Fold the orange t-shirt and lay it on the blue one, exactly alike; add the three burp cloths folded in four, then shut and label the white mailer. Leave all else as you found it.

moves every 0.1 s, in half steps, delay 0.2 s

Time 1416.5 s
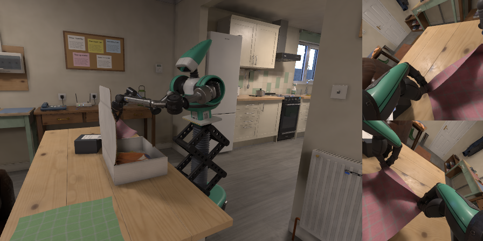C512 R384575604501600494406499465000t515547623i522552626m502548625r487547622l472549609e443566683 L382580555498600505600501502000t517461623i520448625m508451625r487453621l472451609e489537532

R501478503502506501500 L514472499503494499500
R501480503500506500500 L513474498503494499500e507486485
R499484502500506500500 L513480498500496500500
R499490502 L508488498
hold
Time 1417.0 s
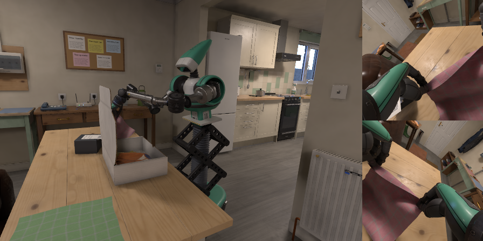C512 R384569604500600494404499472000t515547623i522552626m502548625r487547622l472549609e441564680 L386572555498600506600502509000t517461623i520448625m508451625r487453621l472451609e491534527

hold
hold
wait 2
R493486500 L499484502500496500500
R486472501499498502500 L499468502500492500500
R482464503499496502500 L501458503501490503500
